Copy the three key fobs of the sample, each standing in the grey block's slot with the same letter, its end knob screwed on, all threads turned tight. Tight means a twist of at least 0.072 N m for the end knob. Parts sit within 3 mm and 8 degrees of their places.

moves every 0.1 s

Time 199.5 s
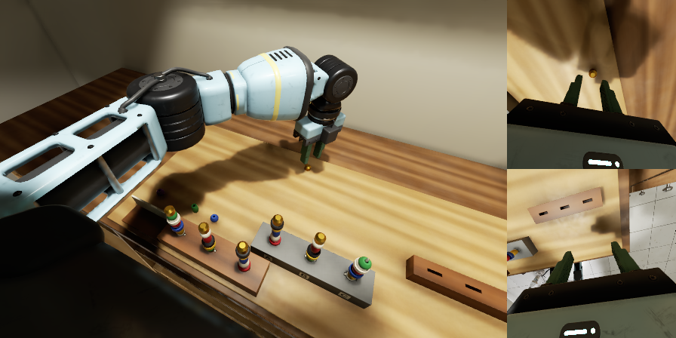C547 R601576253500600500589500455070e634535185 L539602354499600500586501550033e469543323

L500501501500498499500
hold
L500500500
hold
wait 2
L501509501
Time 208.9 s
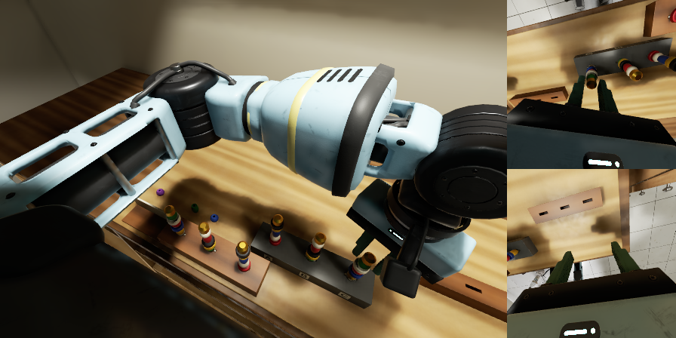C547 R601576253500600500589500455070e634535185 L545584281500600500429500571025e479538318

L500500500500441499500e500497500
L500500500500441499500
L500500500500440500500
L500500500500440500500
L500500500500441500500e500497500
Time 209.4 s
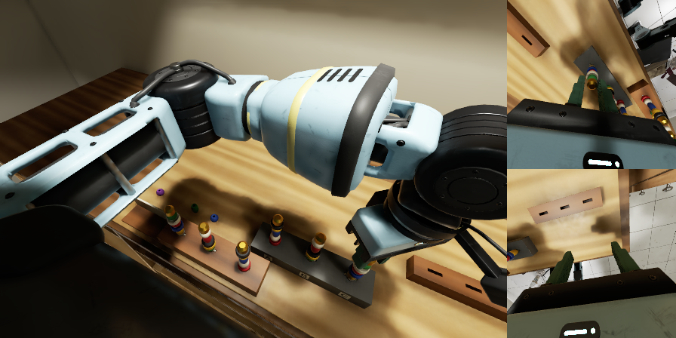C547 R601576253500600500589500455070e634535185 L545584281500600500405500468025e479538318

L500500500500441500500
L500500500500441500500
L500500500500441499500e498498501
L500500500500440499500
L500500500499440500500
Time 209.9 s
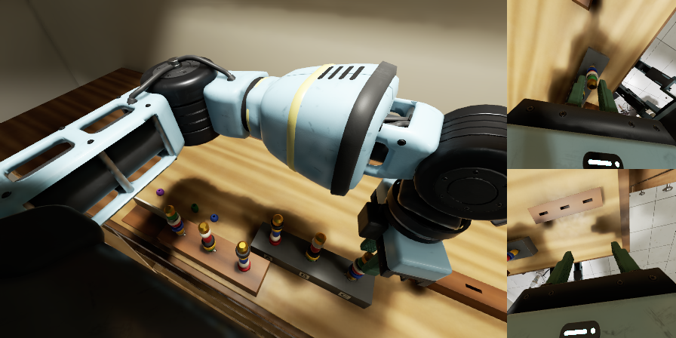C547 R601576253500600500589500455070e634535185 L545584281500600500486500401025e478536319

L500500499499441500500e500498500
L500500500500441500500
L500500500500441500500
L500500500500441499500
L500500500500441499500e499495500
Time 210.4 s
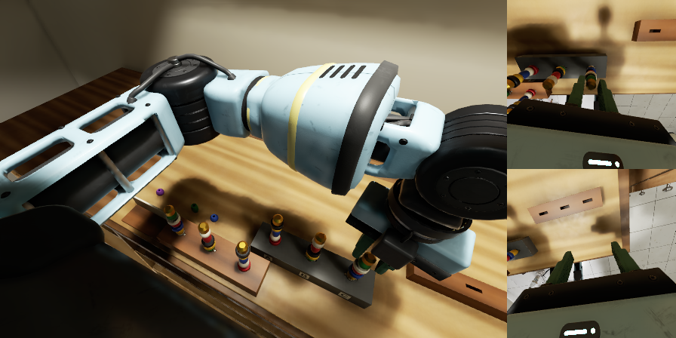C547 R601576253500600500589500455070e634535185 L545584281500600500575500434025e478536318

L500500500500440499500
L500500500500440500500
L500501500499441500500
L500500500500443499500
L500500500500453499500e500497500
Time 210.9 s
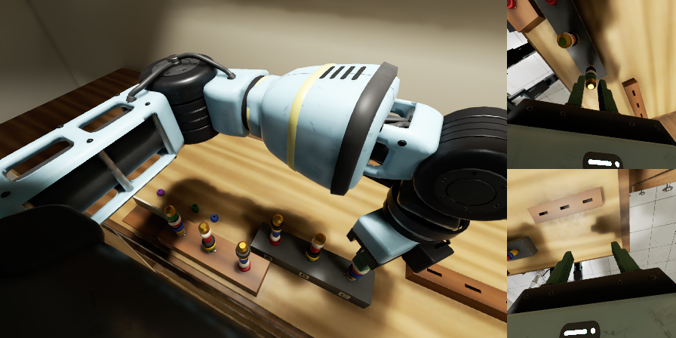C547 R601576253500600500589500455070e634535185 L545585281500600500593500537025e478536319

L500499500500466500500
L500499500500482500500
L500500500
hold
L500500500500500500500
L500500500
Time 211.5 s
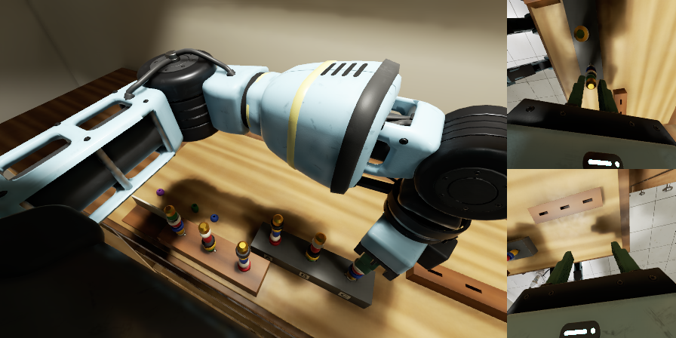C547 R601576253500600500589500455070e634535185 L545584281500600500576500565025e478534319

L500500500500502500475
L500500500500512500500
L500500500500525500500
L500500500500541500500e500500500
L500500500500553501500
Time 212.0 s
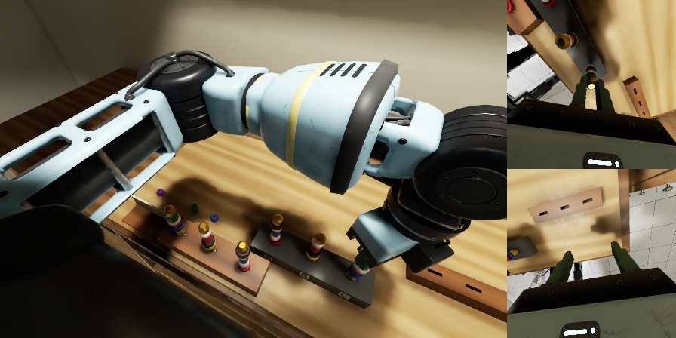C547 R601576253500600500589500455070e634535185 L545584281500600500597500524017e478535319

L500500500500558501500
L500500501500559500500e500501500
L500500501501560500500
L500500500501557500500
L500500500500543501500
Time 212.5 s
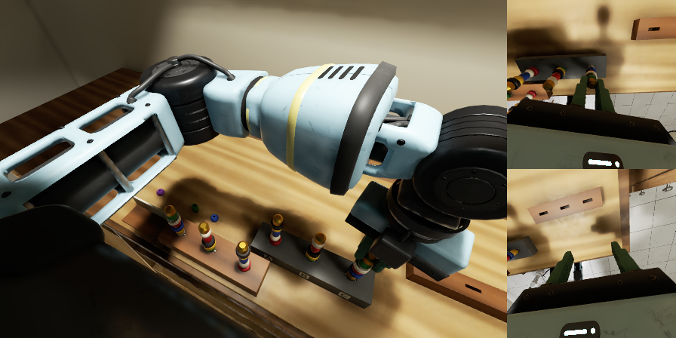C547 R601576253500600500589500455070e634535185 L545584281500600500568500427017e478536319

L500500500500528501500
L499500500500521500500
L499500500501519500500
L500500500501519500500e500497500
L500500500501521501500
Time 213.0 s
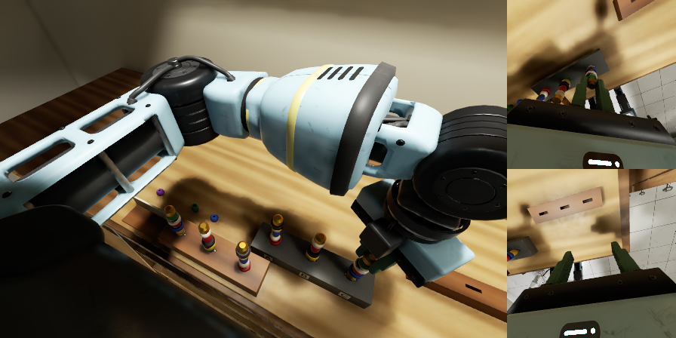C547 R601576253500600500589500455070e634535185 L545584281500600500534500406017e478537319

L500500501500534501500
L500500501500549501500
L500500501501557500500e500500500
L500500500501559500500
L500500501501560500500
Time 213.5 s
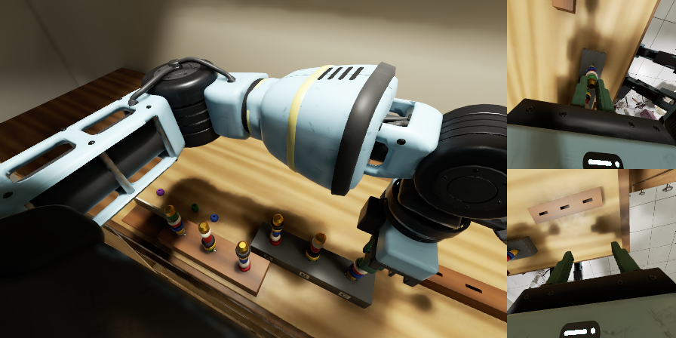C547 R601576253500600500589500455070e634535185 L545584281500600499443499418017e478537319

L500500501501560500500e500499500
L500500501501559500500
L500500500501559500500
L500500500501560500500
L500500500501560500500e500499500
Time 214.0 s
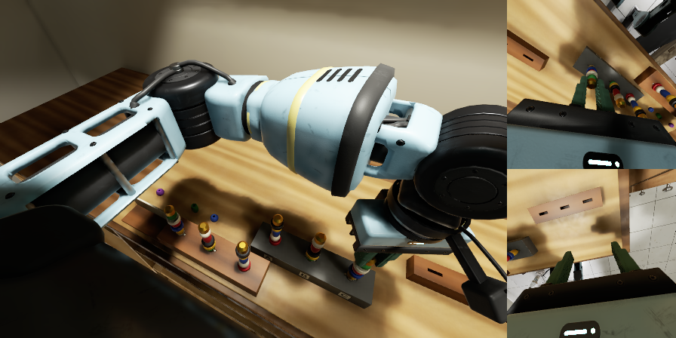C547 R601576253500600500589500455070e634535185 L545584281500600500401500515017e479538318

L500500500500559500500
L500500500500559500500
L500500500500559500500e500499500
L500500500501560500500
L500500501501560500500
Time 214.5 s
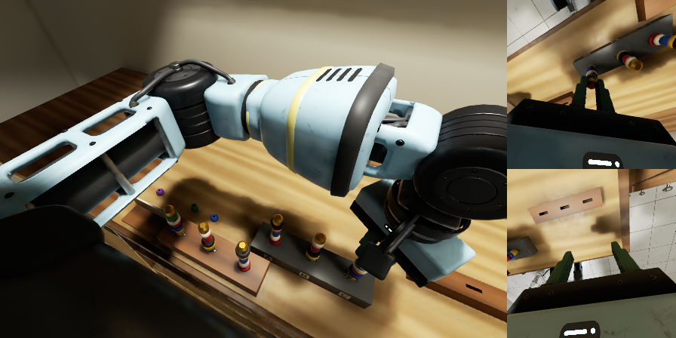C547 R601576253500600500589500455070e634535185 L545584281500600500469500595017e478538319

L500500501500558501500
L500500501500548501500e500498500
L500500500501535500500
L500500500501519500500
L500500500500507500500
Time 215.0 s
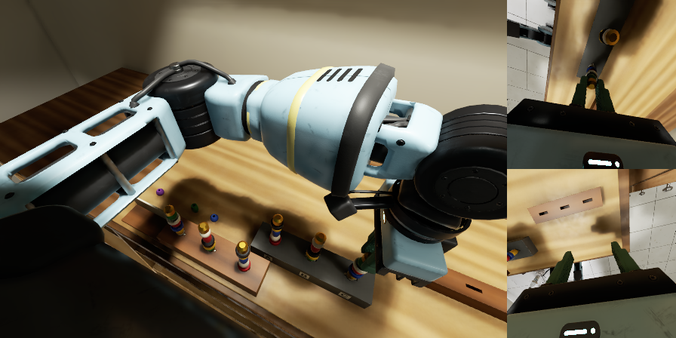C547 R601576253500600500589500455070e634535185 L545584281500600500533500594017e479538319

hold
hold
L500500501501488500510
L500500501501473500508
L500500500500458500500
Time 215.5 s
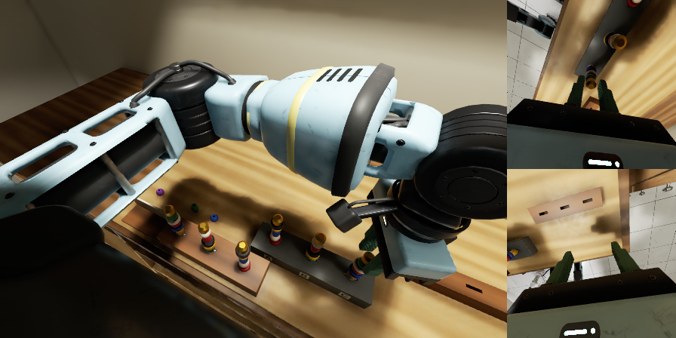C547 R601576253500600500589500455070e634535185 L545584281500600500516500599026e479538318

L500500499500447499500
L500500500500442499500e500497500
L500500500500441500500
L500500500500441500500
L500500500500441500500
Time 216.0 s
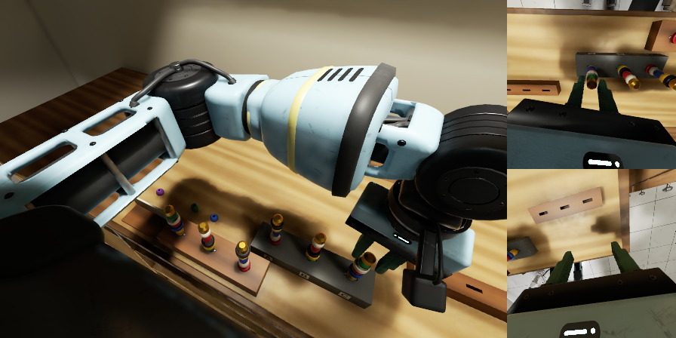C547 R600576253500600500589500455070e634535185 L545584281500600500416500554025e479538318

L500500500500441499500e498498501
L500500500500440499500
L500500500500440500500
L500501500499441500500e500498500
L500500500500441499500
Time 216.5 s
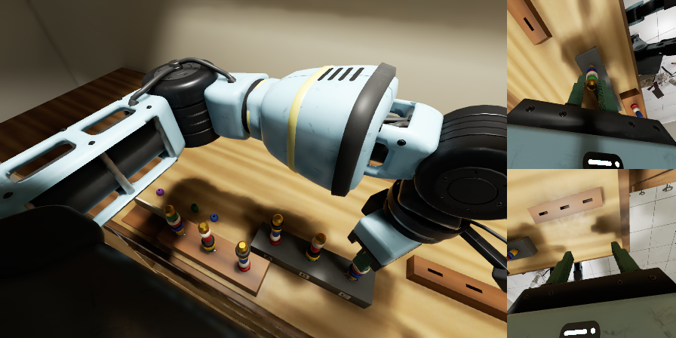C547 R600576253500600500589500455070e634535185 L545584281500600500414500449025e478537318

L500500500500441499500
L500500500499441500500
L500500500499440500500e500499500
L500500500500440500500
L500500500500441500500
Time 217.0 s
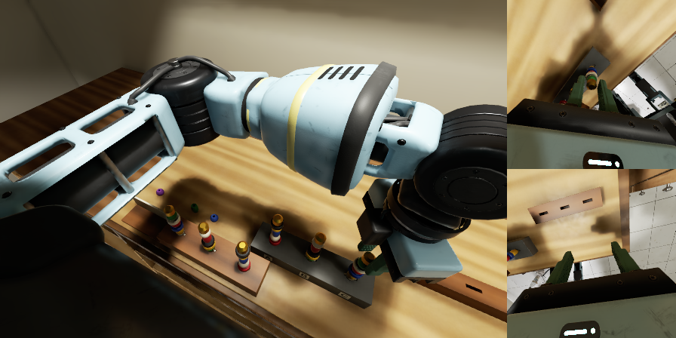C547 R601576253500600500589500455070e634535185 L545584281500600500497500400025e478537319

L500500500500441500500e500498500
L500500500500441499500
L500500500500441499500
L500500500499441500500e499496500
L500500500499440500500
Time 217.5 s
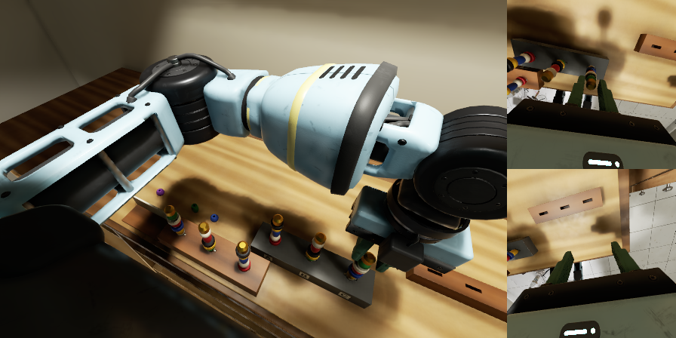C547 R601576253500600500589500455070e635535185 L545584281500600500593500462025e478536319

L500500500500440499500
L500501500500441499500
L500500500500443500500e500497500
L500500500500453500500
L500499500500468500475
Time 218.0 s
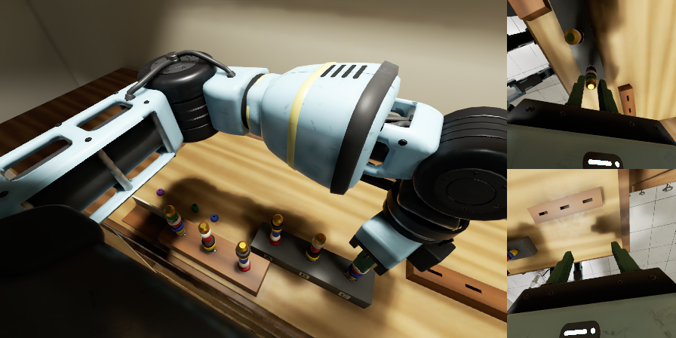C547 R601576253500600500589500455070e634535185 L545585281500600500583500556025e478535319

L500499500500494500500
L500500500500519500500
L500500500500540500500
L500500500500553500500e500500500
L500500500500559500500
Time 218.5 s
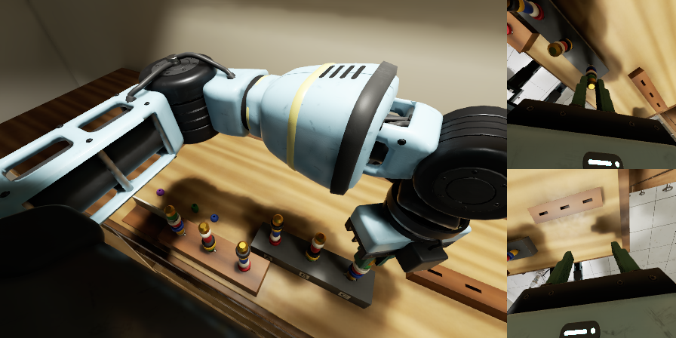C547 R601576253500600500589500455070e634535185 L545584281500600500600500502017e478536319

L500500500501560500500
L500500501501559500500
L500500500500559501500e500499500
L500500500500559501500
L500500500501559500500
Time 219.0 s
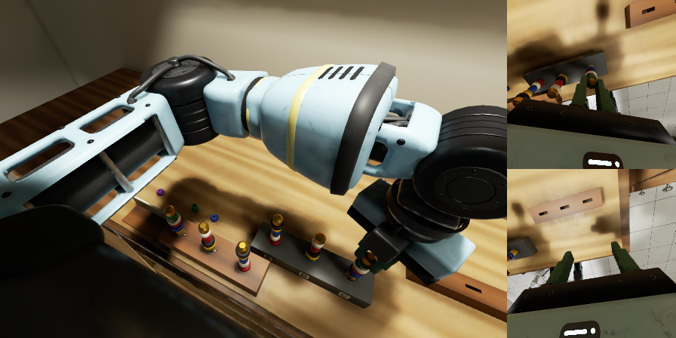C547 R601576253500600500589500455070e634535185 L545584281500600499546499411017e478536319

L500500500501560500500
L500500501501560501500e500499500
L500500501501559501500
L500500501501559500500
L500500501501559500500
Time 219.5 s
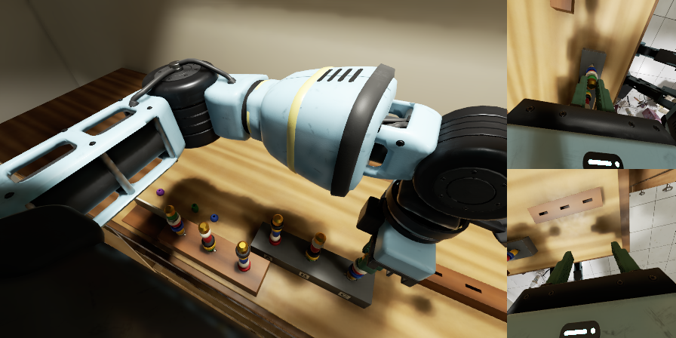C547 R601576253500600500589500455070e634535185 L545584281500600500441500419017e478538319

L500500501501559500500e500499500
L501500500500560500500
L501500500500560500500
L500500500501559500500e500499500
L500500500501559500500
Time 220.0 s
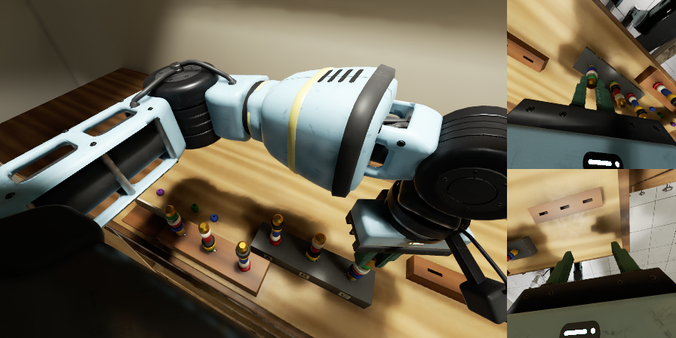C547 R601576253500600500589500455070e634535185 L545584281500600500401500516017e479538318

L500500500500560500500
L500500500500560500500e500500500
L500500500500559500500
L500500500500559500500
L500500501500559500500
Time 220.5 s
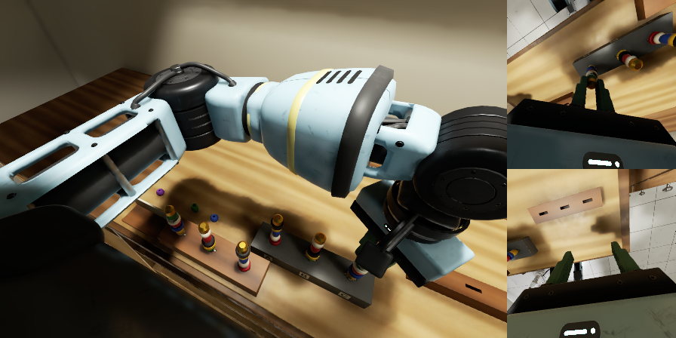C547 R601576253500600500589500455070e634535185 L545584281500600500460500592017e479539319

L500500501501557500500e500498500
L500500501501547500500
L500500500501534500500
L500500500500518500500
L500499500500506500500
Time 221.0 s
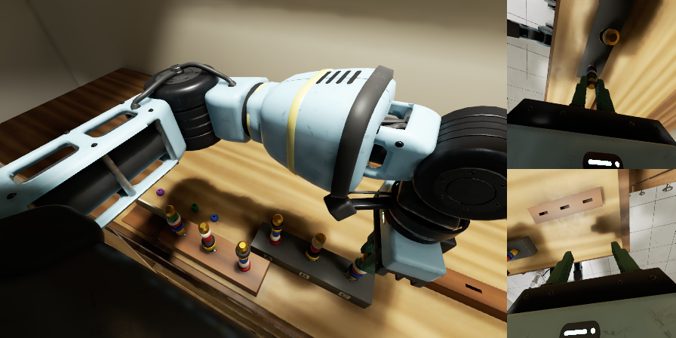C547 R601576253500600500589500455070e634535185 L545584281500600500534500594017e479539318

hold
hold
L500500501501488500510
L500501501500474500508
L500501500500459500500e500498500
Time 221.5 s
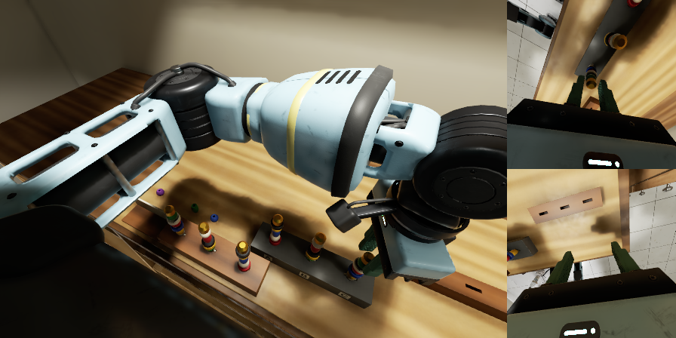C547 R601576253500600500589500455070e634535185 L545584281500600500516500599027e479539319

L500500500500447500500
L500500500500442499500
L500500500500441499500
L500500500500441500500e500497500
L500500499500440500500
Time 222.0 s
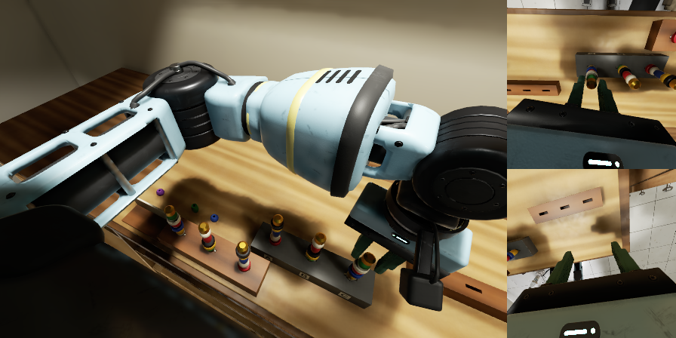C547 R601576253500600500589500455070e635535185 L545584281500600500422500563025e478538319

L500500499500440500500
L500500500500441500500
L500500501500441500500e500497500
L500500500500441499500
L500500500500441499500
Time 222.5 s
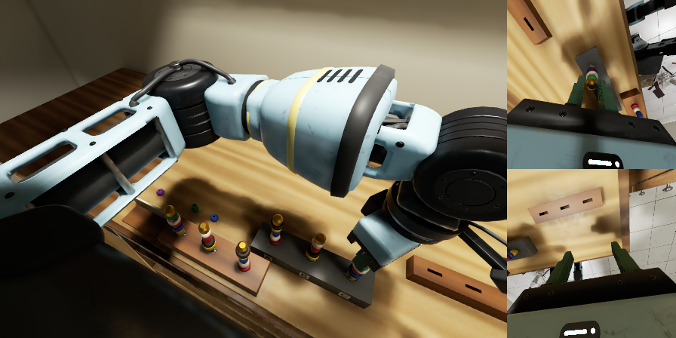C547 R601576253500600500589500455070e634535185 L545584281500600500409500459025e478538319

L500500500500441500500e500498500
L500500500500440500500
L500500500500440499500
L500500500499441499500e500499500
L500500500499441500500
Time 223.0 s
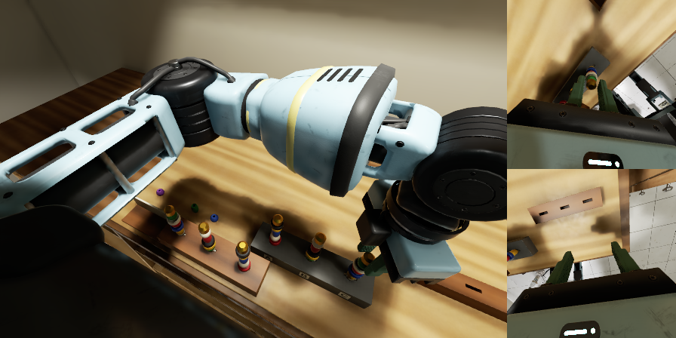C547 R601576253500600500589500455070e635535185 L545584281500600500508500400025e478537319

L500500500500441500500
L500500500500441500500e500497500
L500500500500441499500
L500500500500440499500
L500500500499440499500
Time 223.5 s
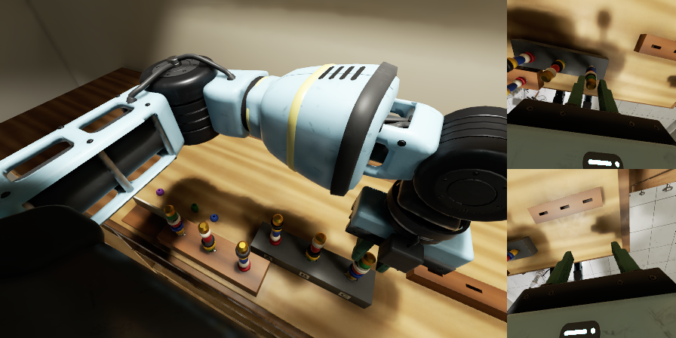C547 R601576253500600500589500455070e634535185 L545584281500600500593500462025e478536319

L500500500499441500500e501497499
L500500500500441500500
L500500500500443499500
L500500500500453499500
L500500500500468500475
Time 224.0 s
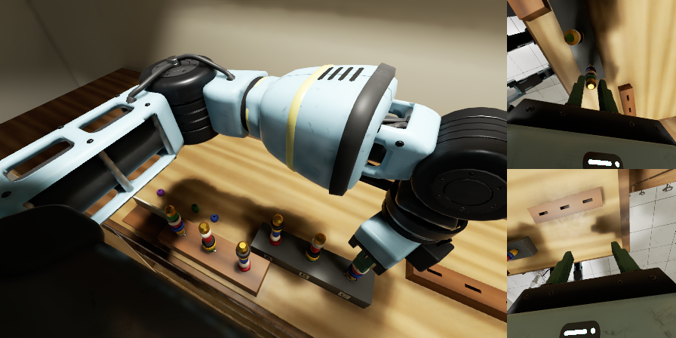C547 R601576253500600500589500455070e635535185 L545585281500600500583500556023e478536319

L500500499500494500500e500497500
L500500500500519500500
L500500500500540500500
L500500500500553501500
L500500500500559501500e500500500
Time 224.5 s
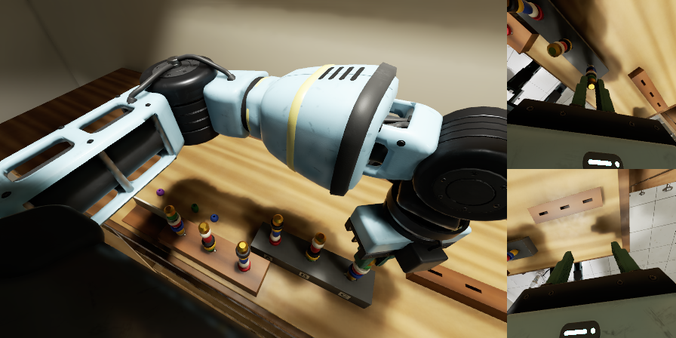C547 R601576253500600500589500455070e634535185 L545584281500600500600500501017e478536319

L500500500500559501500
L500500501500559500500
L500500501501559500500
L500500500501559500500e500499500
L500500500501560501500
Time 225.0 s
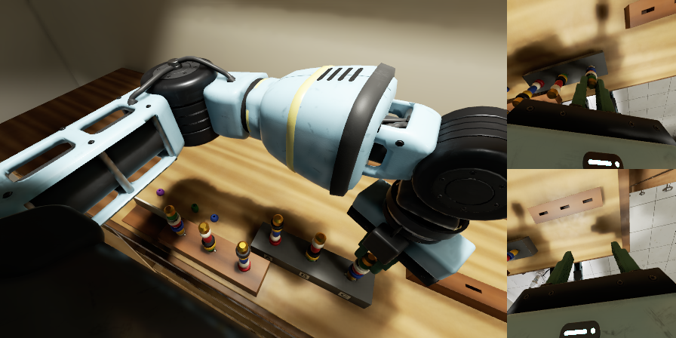C547 R601576253500600500589500455070e634535185 L545584281500600500546500411017e478537319

L500500501501560501500
L500500501501559501500
L500500501501559500500e500499500
L500500500500560500500
L500500500501560500500
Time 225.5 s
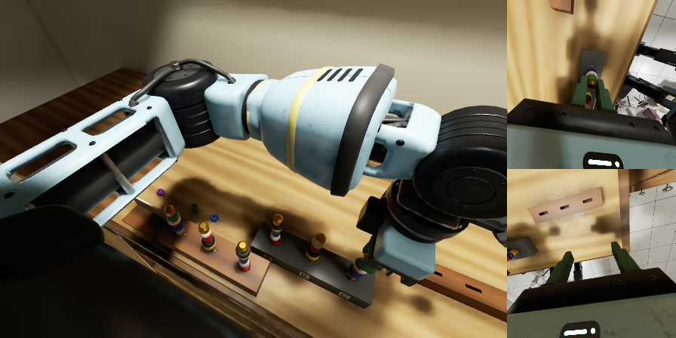C547 R601576253500600500589500455070e635535185 L545584281500600499450499414017e478538319

L500500501501559500500
L500500501501559500500e500498500
L500500500501559500500
L500500500501560500500
L500500500500560500500
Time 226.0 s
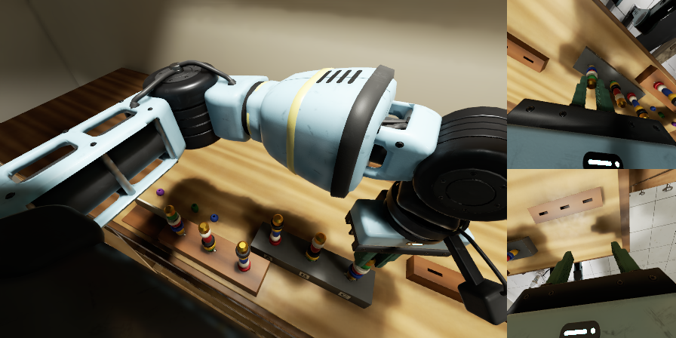C547 R601576253500600500589500455070e634535185 L545584281500600500400500506017e478538319

L500500500500559500500e500499500
L500500500500559500500
L500500500500559500500
L500500501501559501500
L500500501501560501500e500498500
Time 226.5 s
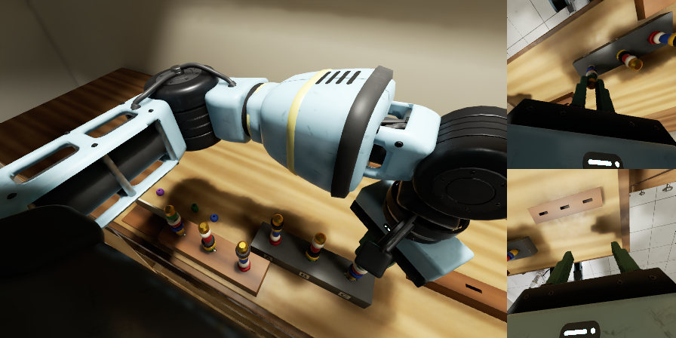C547 R601576253500600500589500455070e634535185 L545584281500600500471500596017e479539319

L500500500500558500500
L500500500500547500500
L500500501501534500500
L500500501501518500500
hold
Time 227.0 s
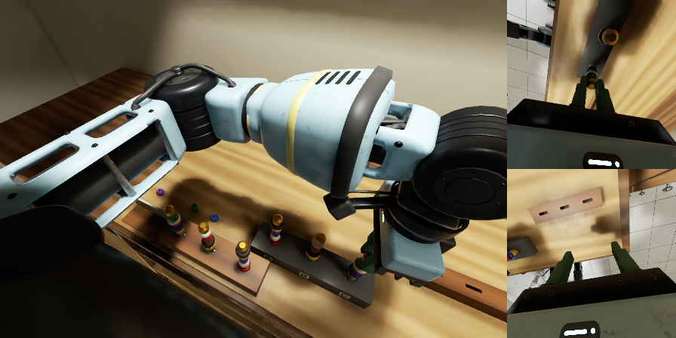C547 R601576253500600500589500455070e634535185 L545584281500600500534500594017e478539319

hold
L500500500500488500510
L500500500500475500508e500496500
L500500500500461500500
L500500500500449500500
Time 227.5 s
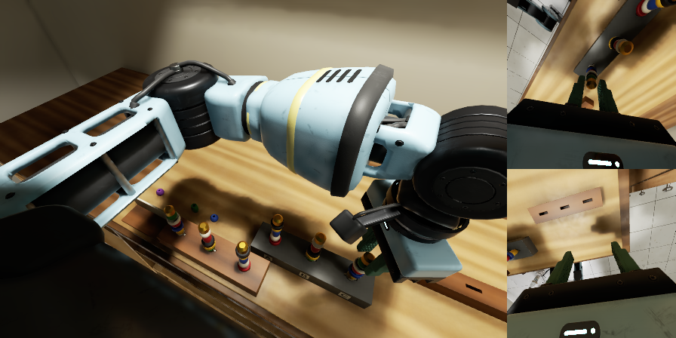C547 R601576253500600500589500455070e634535185 L545584281500600500501500600025e478538319

L500500500500444500500
L501500500501443500500
L501500500501443500500e500497500
L500500500500443499500
L500500500500443499500
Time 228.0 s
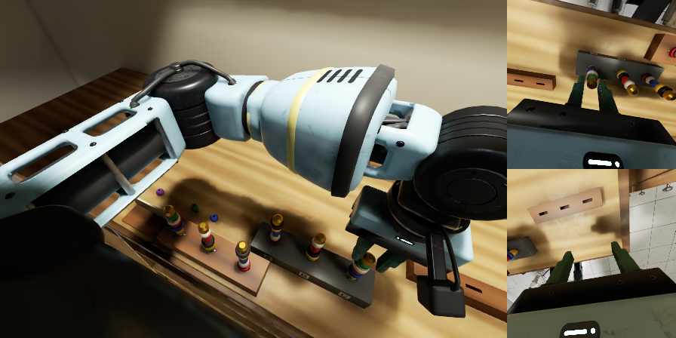C547 R601576253500600500589500455070e634535185 L545584281500600500413500550025e478538318

L500500500500443500500e500498500
L500500500500443500500
L500500500500443499500
L500500500500443499500
L500500500499443500500e500497500
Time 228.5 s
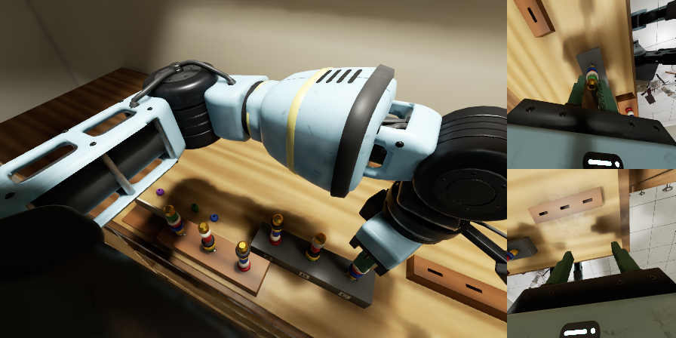C547 R601576253500600500589500455070e634535185 L545584281500600500415500448025e478538319

L500500500499443500500
L500500500500443500500
L500500500500443500500
L500500500500443500500e501497499
L500500500500444499500
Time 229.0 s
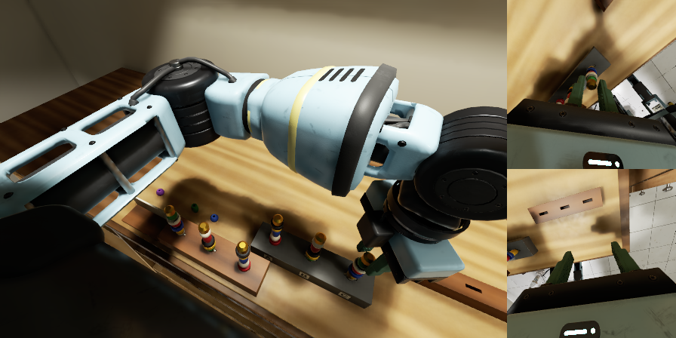C547 R601576253500600500589500455070e634535185 L545585281500600500515500401025e479537319

L500500500500445499500
L499500500500455500500
L500499500500470500475
L500500500500494500500
L500500500500517500500e500497500
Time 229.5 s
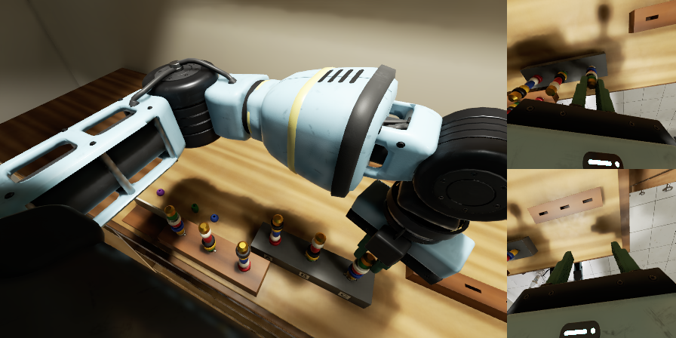C547 R601576253500600500589500455070e635535185 L545585281500600500560500420017e479537319

L500500500500536500500
L500500500500549500500
L500500500500554500500
L500500500500554501500e500500500
L500500500501554501500
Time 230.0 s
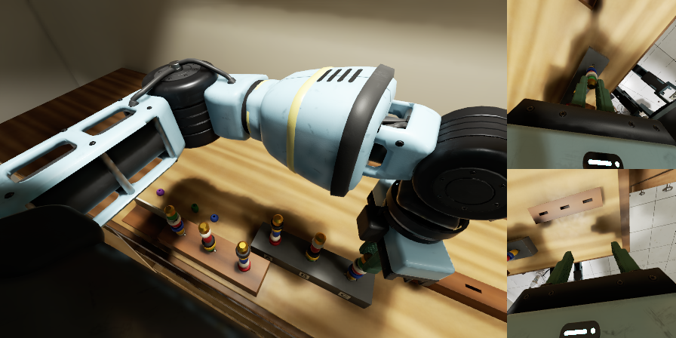C547 R601576253500600500589500455070e634535185 L545584281500600500473500404017e478538319

L500500500501554500500
L500500501500554500500
L500500501500554500500e500498500
L500500501501554500500
L500500500501553500500
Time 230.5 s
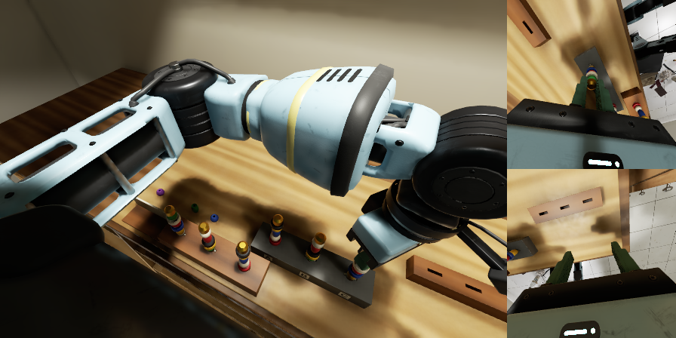C547 R601576253500600500589500455070e634535185 L545584281500600500404500471017e478538319

L500500500501547500500
L500500500501540500500
L500500500500531500500
L501500500500525500500e500497500
L500500500500522500500
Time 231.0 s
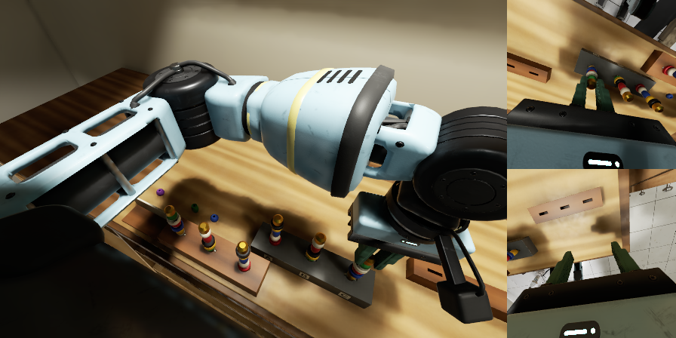C547 R601576253500600500589500455070e635535185 L545584281500600500405500530017e479538318

L500500500500521500500
L500500500500521500500
L500500501500520500500
L500500501500515500500
L500500500500510500500
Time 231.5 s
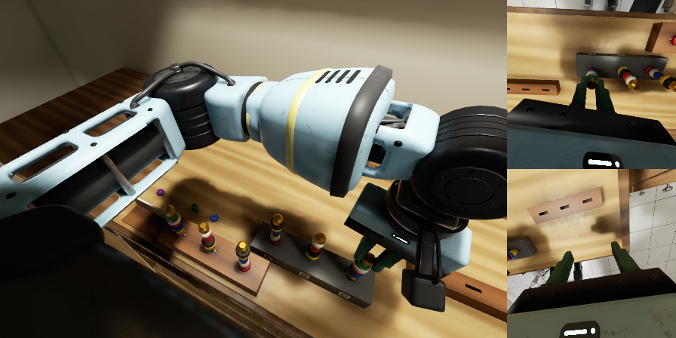C547 R601576253500600500589500455070e634535185 L545584281500600500422500563017e478538319

L500500500501508500500
L500500500501507500500
L500500501500507500500
L500500501500507500500
L500500500500498500500
